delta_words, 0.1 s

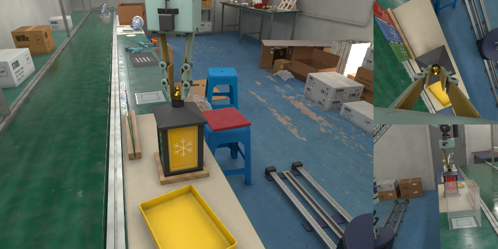R -32 275 690, 0 100 0, 95 0 -32, 29. Base. Camera 551, -1 49 87, 100 2 0

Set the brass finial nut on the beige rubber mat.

R right 0 ccw 20 close 29
